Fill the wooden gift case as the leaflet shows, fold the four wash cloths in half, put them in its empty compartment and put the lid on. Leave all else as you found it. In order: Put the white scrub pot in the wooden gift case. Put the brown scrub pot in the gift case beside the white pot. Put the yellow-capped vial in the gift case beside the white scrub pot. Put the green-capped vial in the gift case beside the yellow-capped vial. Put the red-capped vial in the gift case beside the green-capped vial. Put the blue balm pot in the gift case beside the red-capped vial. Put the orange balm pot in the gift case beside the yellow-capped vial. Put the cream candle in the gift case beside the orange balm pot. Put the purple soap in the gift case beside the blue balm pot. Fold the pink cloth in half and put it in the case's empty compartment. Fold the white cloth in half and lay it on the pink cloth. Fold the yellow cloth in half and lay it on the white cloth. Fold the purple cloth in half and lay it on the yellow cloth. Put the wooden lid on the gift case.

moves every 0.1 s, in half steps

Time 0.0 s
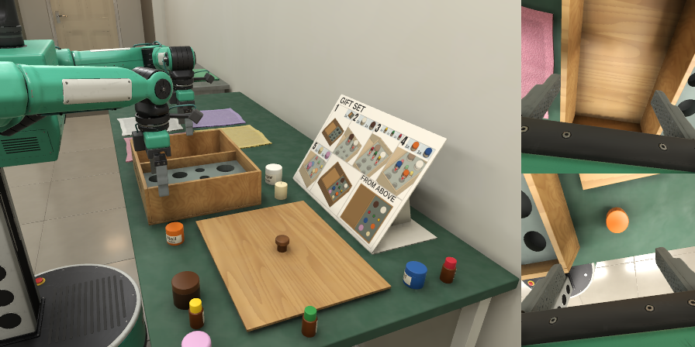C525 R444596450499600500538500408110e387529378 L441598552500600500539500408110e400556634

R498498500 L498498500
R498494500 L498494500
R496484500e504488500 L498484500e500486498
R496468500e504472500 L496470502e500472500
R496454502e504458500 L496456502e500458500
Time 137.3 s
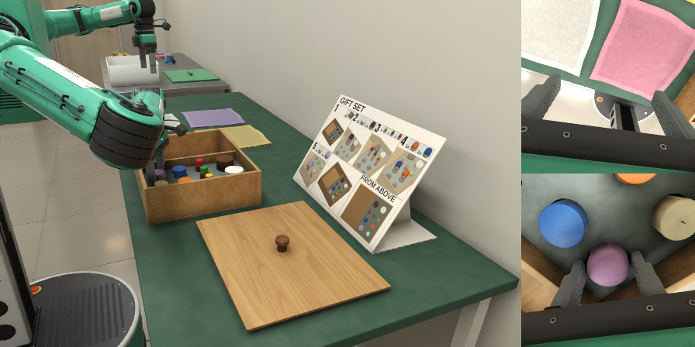C525 R429617500500600500487500401055e445553409 L394566628501600500554499416110e314527674

R498488498 L502502498500494500500
R498476498500498500500 L506504495500486500496
R498462498500496498500 L508508495500476500500
R498454500500494498500 L510510495500470500500
R496444502500492500500 L514512495500466500500
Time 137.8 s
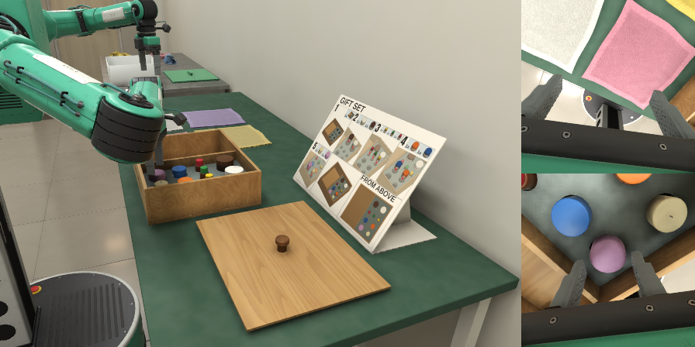C525 R428608500500600500490500401055e446550409 L397568628500600499568499427106e316528674

R497442508500492500500 L515514493500464500495
R492444519500492500500 L515514493502464500500
R485452529500494500500 L515514493502462500497
R478464542500494500500 L515514493500462500500
R474478548500492500500 L513516493500462498497
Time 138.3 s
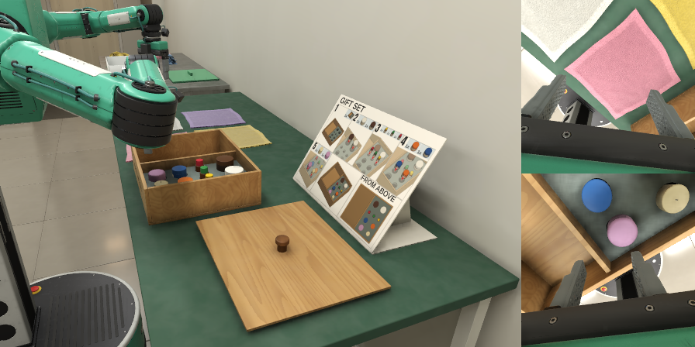C525 R425597507500600500497500400055e451546417 L401572626500600500589500454095e322530673

R472490553500492500500 L514514495500462498500
R470496553500492500500 L515514493500462500497
R470498553500492500500 L515514493500462500500
R472500553500492500500e519504575 L515514493500462500497e520500498
R473500555500492500500 L515514493500462500500
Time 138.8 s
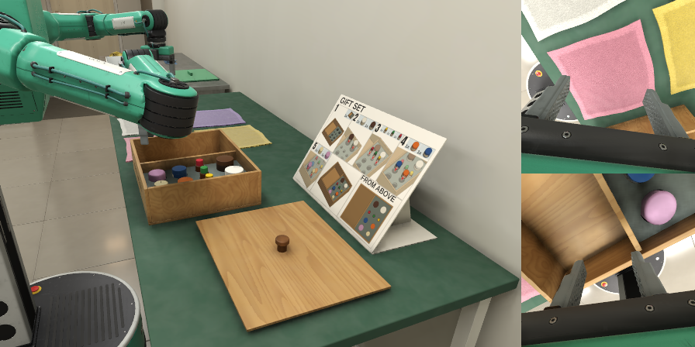C525 R418596521500600500504500400055e457549436 L405577625500600500599500487089e326531673

R471498555500492500500 L515514493502462498500
R470498553502494500500 L515514493502462498500
R470498553502492500497 L515514493500462500495
R472500553502492500500 L515514491500462500500
R473500555500492500500 L515514491500462500497
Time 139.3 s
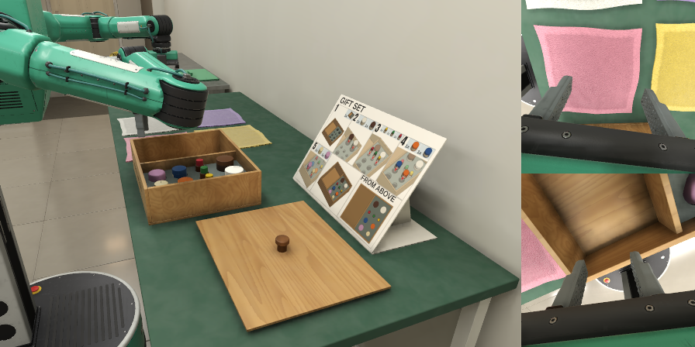C525 R411596536500600500511500401052e459550456 L410581623500600500598500522081e331533672

R472500553500494500500 L515514493500464500500
R470498551500492500500 L515514493500464500497
R472498551502492500500 L515514491500462500500
R472498553502492500500 L515514491502462498497
R472498553500492500500 L517512492502462498500
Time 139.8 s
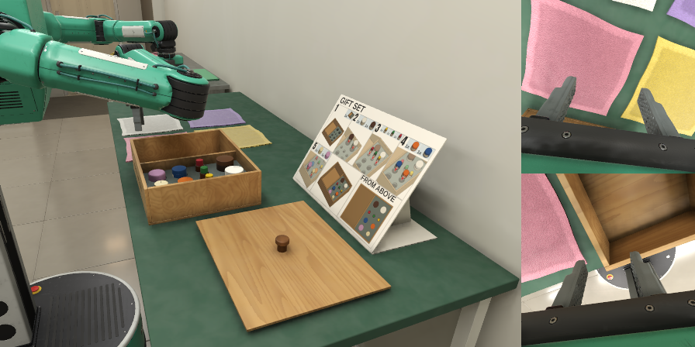C525 R404596550500600500518500402052e457551474 L414585622501600500584499554075e335535671

R472498553500492500500 L517512492500462500497
R472498553502494500500 L515514493500462500500
R472498553502494500500 L515514491500462500497
R472498551502492500500 L515514491500462500500e520504494
R472498553500492500500 L515514491502462500497
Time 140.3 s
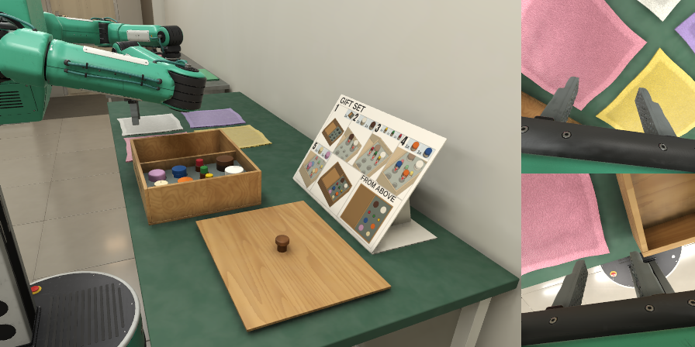C525 R397596565500600500524500403052e453551490 L419589621500600500561500579066e340538669

R472498553500492500500 L513516491502462500500
R472498553502492500500 L511516491500462500500
R472500553502492500500 L511516491500462498500
R472502551502492500497 L511516491500462498495
R472506551500492500497 L511518489500464500500
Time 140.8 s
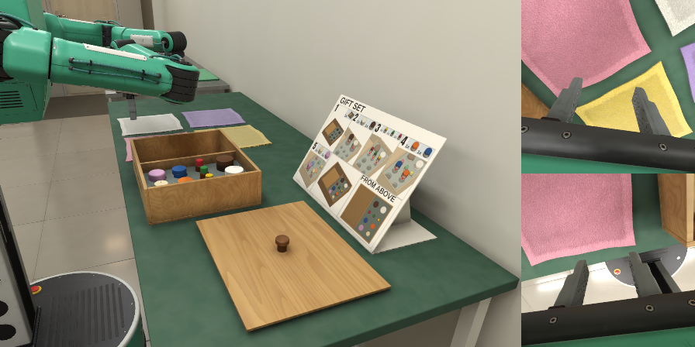C525 R390597579500600500531500405049e447550505 L422594619500600500530500595061e343540668

R474514548500494498500 L511520489500462500497
R478524544502496498500 L511528485502462500500
R479534538502496500500e473522531 L511540483502462500497
R485544531e474530522 L508550475500462500500
R488550525 L504554476500462500500
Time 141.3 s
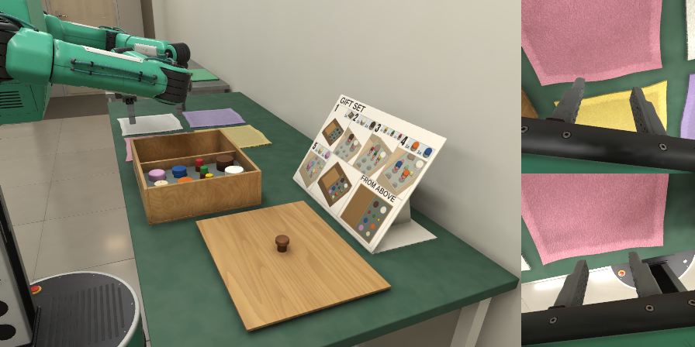C525 R386605590500600499534499406049e439554515 L425604615500600500496500600055e348546666

R492550519 L498554476500466500500
R489548513 L496550476502468498496
R493540511 L494542480502472498500
R495534508 L494536482500476500500
R497526506 L497526486500482500500
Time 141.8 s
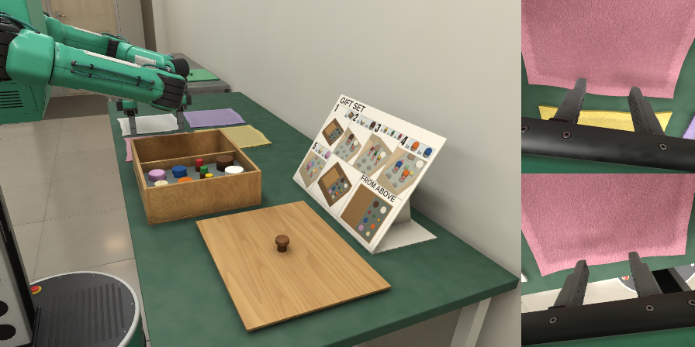C525 R384617594500600500534499406049e435559517 L424617610500600500470500595051e349553663

R496518502 L497518488500486500500e506506495
R498508500 L499508492
hold
hold
hold
R500506498 L498506498
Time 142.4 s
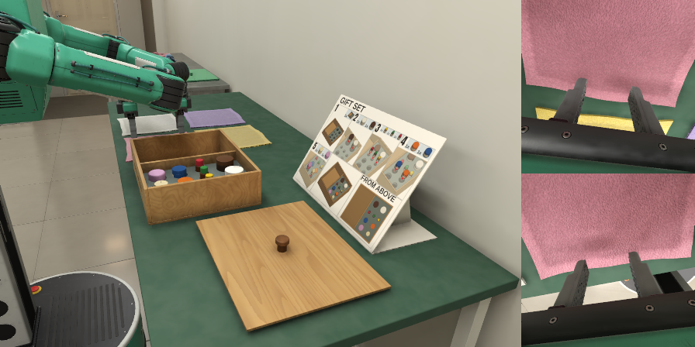C525 R384619595500600500534500406049e434560518 L424619609500600500466500594051e350553663

R500516498 L498518498
R500528496 L500530496
R500534496 L499534494
R500534496 L497534494
R500530496 L498530496
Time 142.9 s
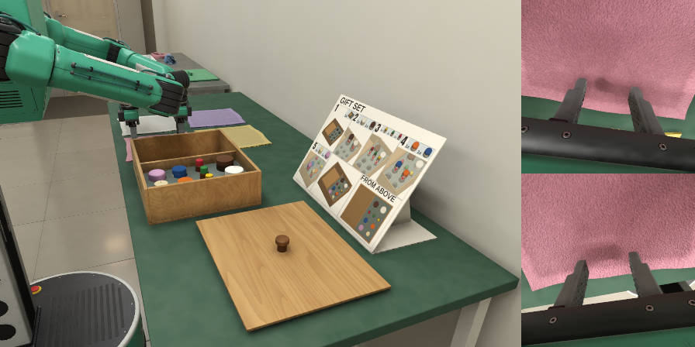C525 R384627594500600500534500406049e433563517 L424627609500600500466500594051e350557662

R500522496 L500522496
R498516498 L500516496
R498506498 L500508496
hold
R500498498
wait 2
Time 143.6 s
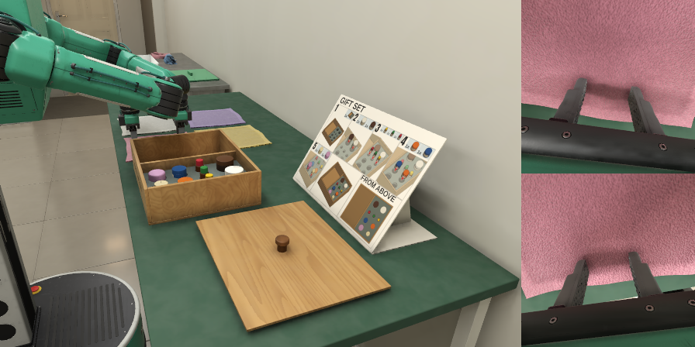C525 R384630594500600500534500406049e433565517 L424630608500600500466500594051e350559661

R500500496 L500500498
R500502496 L500502498
R500504498 L498504498
R498504498 L498504498
R498504498 L498504498
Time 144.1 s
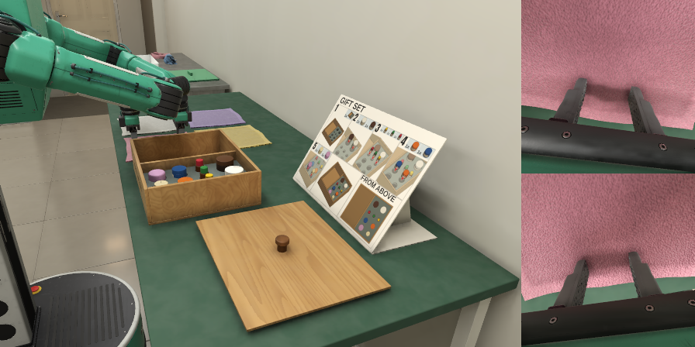C525 R384631594500600500534500406049e432565517 L424631609500600500466500594051e350559661

R498504498 L500504498
L500502498502500500497
L500500498502500500509
hold
L498500498
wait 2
L498502498
R500502498
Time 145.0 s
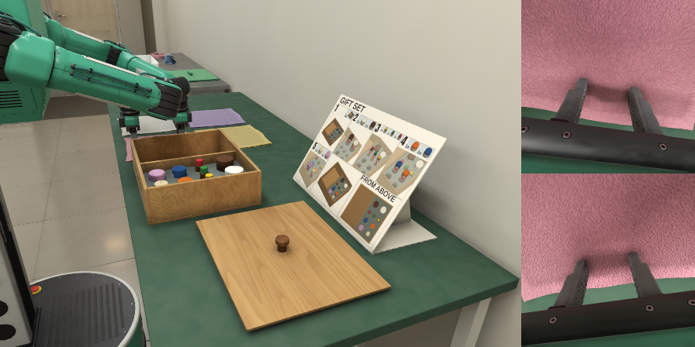C525 R384632594500600500534500406049e432565517 L425632609500600501466500594049e350559660

hold
R500504498 L498504498
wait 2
R500502498502500500495 L498504498500500500495
R500504498
hold
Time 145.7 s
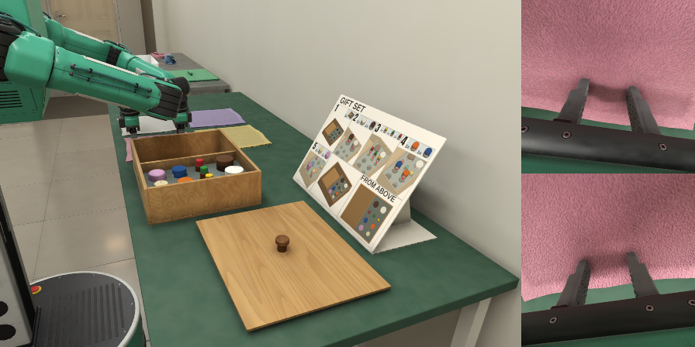C525 R384632594500600500534500406045e432565516 L425632608501600500466500594046e350559660

hold
R500502498500500500494 L498504498500500500493
hold
R500504498
hold
R500504498500500500494 L498504498500500502494
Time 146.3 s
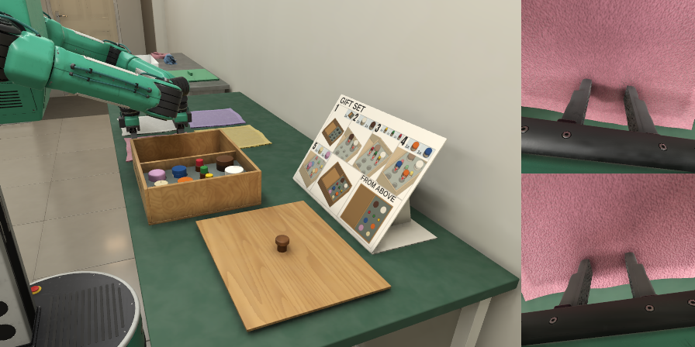C525 R384632594500600500534500406040e432565516 L425632608501600500466500594040e350560660

hold
hold
L498504500500500500500
R500504498500500500493 L498504500500500500494
hold
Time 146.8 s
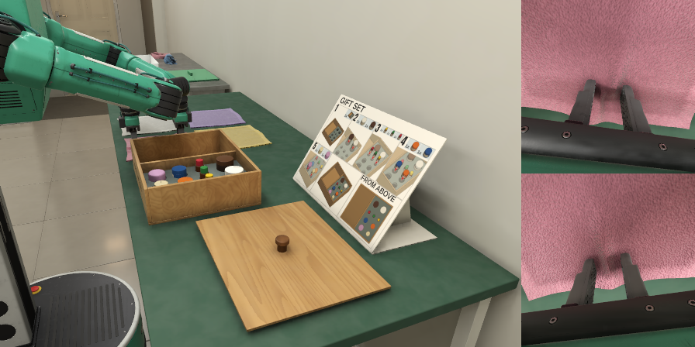C525 R384632594500600500534500406030e432565517 L425632608500600500466500594031e350560660

hold
hold
R500504498500500500494 L498504498500500500493
hold
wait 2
R500504498502500500493 L498506498500500500494
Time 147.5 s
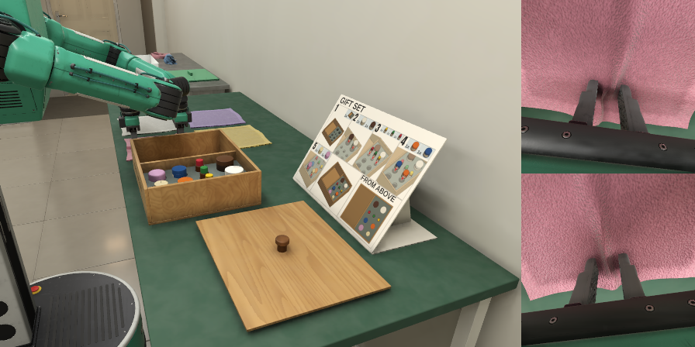C525 R384632594500600500534500406020e432565517 L425632608501600500466500594021e350560660

hold
L498504498
hold
R500504498500500500494 L498504498500500502492
hold
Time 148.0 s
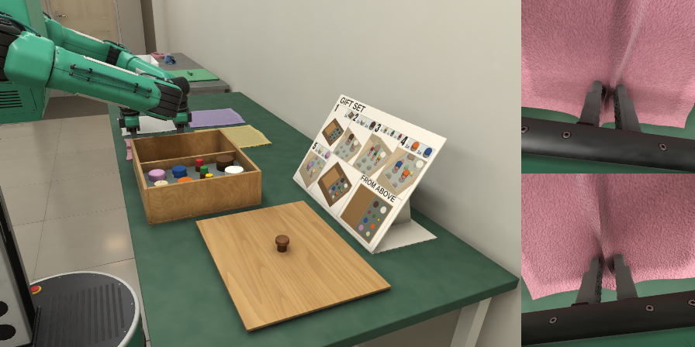C525 R384632594500600500534500406016e432565516 L424632608500600500466500594015e350559660

hold
hold
R498504498500500500494 L498504498500500500494
hold
hold
hold
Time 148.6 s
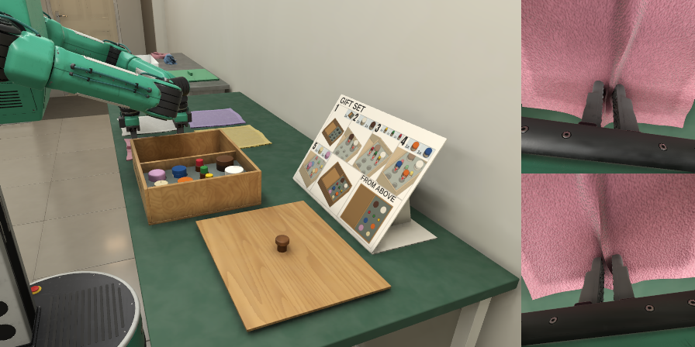C525 R384632594500600500534500406011e432565517 L424632609500600500466500594013e350559660

R500504498500500500496 L500506498500500500494
R500504498500500500504 L500504498
hold
hold
R500504498500500500490
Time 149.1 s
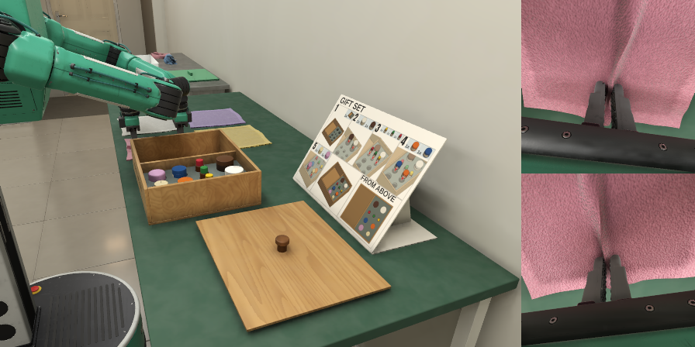C525 R384632594500600500534500406006e432565517 L424632608500600500466500594008e350560660

hold
hold
hold
hold
hold
hold
hold
hold
L500502500
hold
L500504500
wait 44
R500498496 L500496500
R500488496 L498488500
R500478498 L500476500
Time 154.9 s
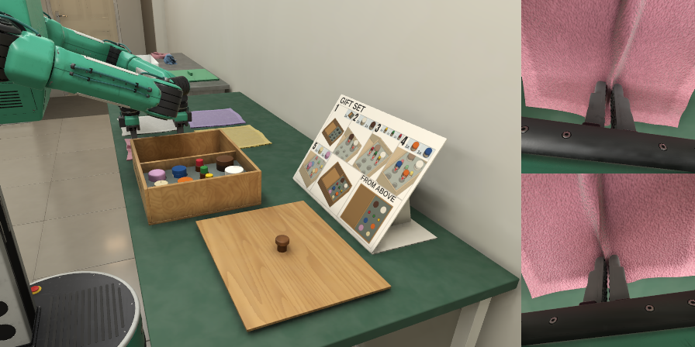C525 R384631594500600500534500406004e433565517 L424631609500600500466500594007e350559661

R498466498 L500466498
R498460498 L500460496
R498456498 L498458498
R498456498 L500456498
R498456496 L500454498
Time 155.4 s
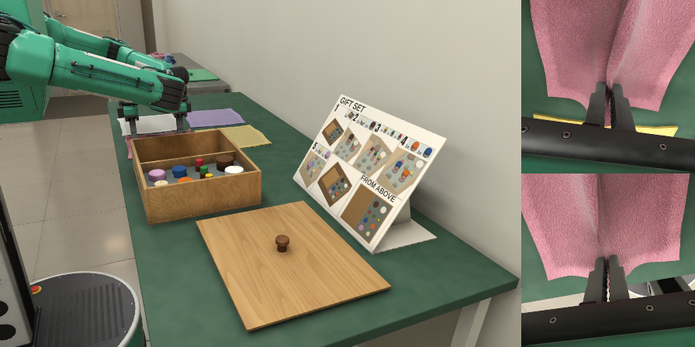C525 R384621594501600500534500406004e435560517 L424621609500600500466500594007e350555662

R500458498 L500456498
R500462498 L498462498
R498468498 L500468498
R498472498500502500500 L500472498
R500478498 L500478496
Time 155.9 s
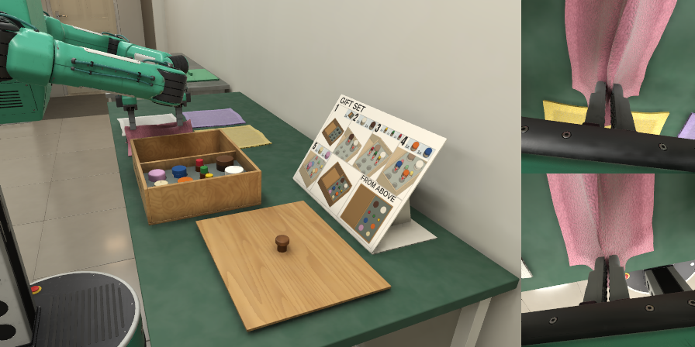C525 R384612594501600500534500406004e436555518 L424612609500600500466500594007e350552663

R500484496 L500482498
R498490496
hold
hold
hold
R500490498 L498488496
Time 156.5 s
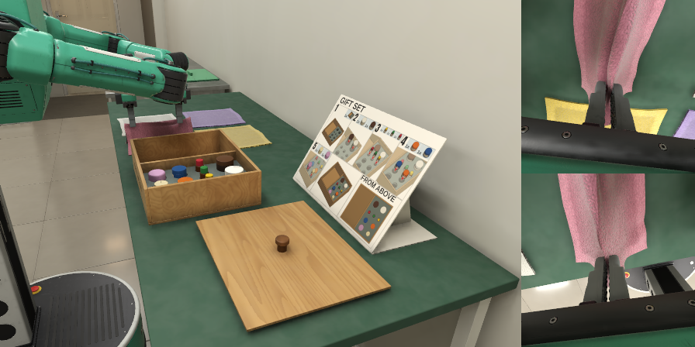C525 R384610594501600500534500406004e436554518 L424610609500600500466500594007e350551663

R500480498e500502500 L498478496
R498468498e502496500 L500468498
R498462496e504486502 L500460498
R502452496 L502452498
R503450494 L503450494
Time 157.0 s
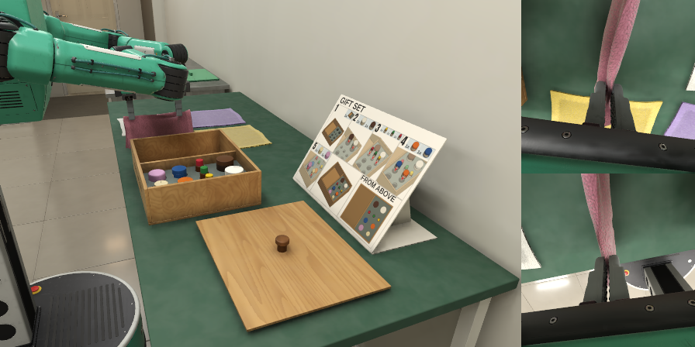C525 R384602594501600500534500406004e437551519 L425602609500600500466500594007e351548664

R507450491 L507450489
R515454487 L515452485
R522458480 L522458480
R528462475 L528464475
R532470471 L532468471
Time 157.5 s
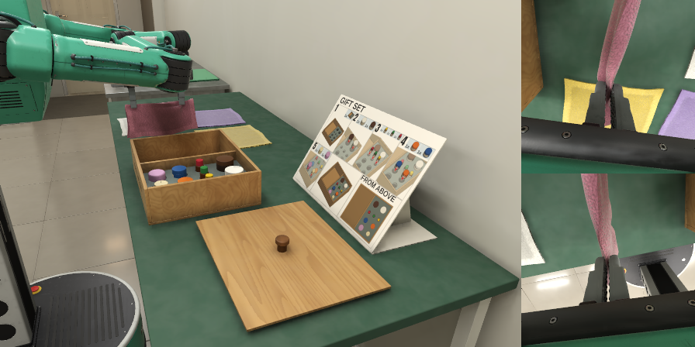C525 R389591591501600500534500406004e441545515 L429591605500600500466500594007e357544662

R534476471 L534474471
R534480471 L532478471e540488480
R530480473 L530480473
R524482476 L526482476
R522486478 L522486480
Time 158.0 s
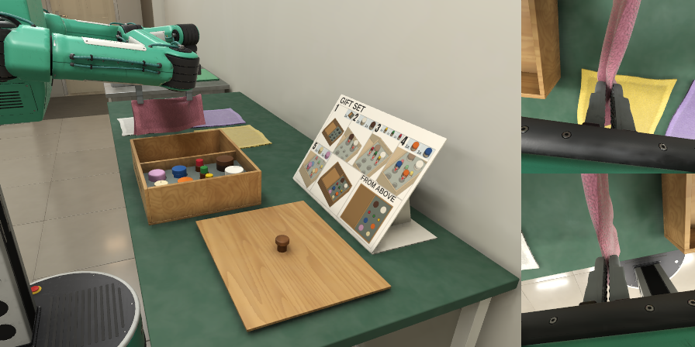C525 R397585584501600500534500406004e447542508 L437585598500600500466500594007e367541657

R517490482 L517490484
R511492489 L511492487
R505494494 L505494492
hold
hold
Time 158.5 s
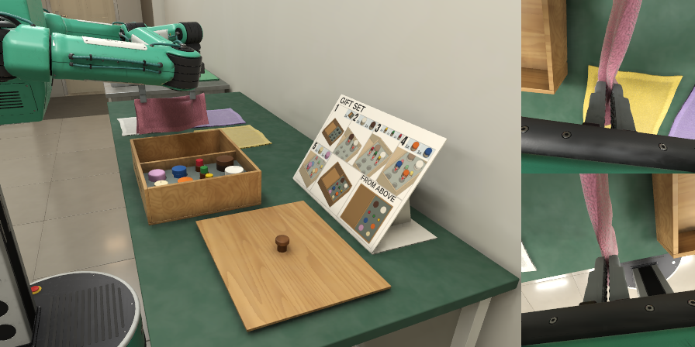C525 R400584582501600500534500406004e449542505 L440584596500600500466500594007e370541655

hold
hold
hold
hold
hold
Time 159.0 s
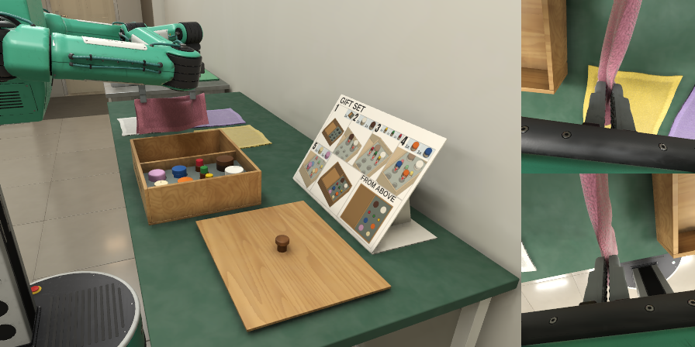C525 R400584582501600500534500406004e449541505 L440584596500600500466500594007e370541655

hold
hold
hold
hold
hold
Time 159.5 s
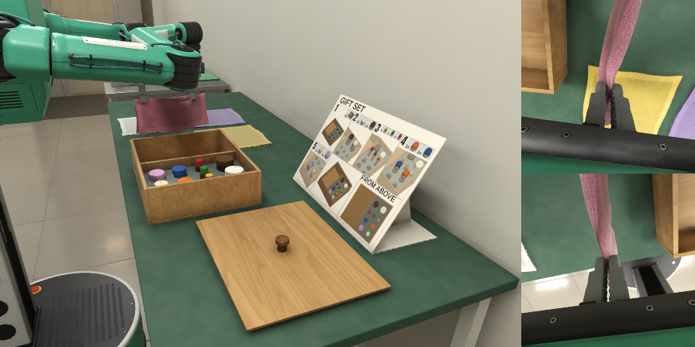C525 R400584582501600500534500406004e449542505 L440584596500600500466500594007e370541655

hold
hold
hold
hold
hold
hold
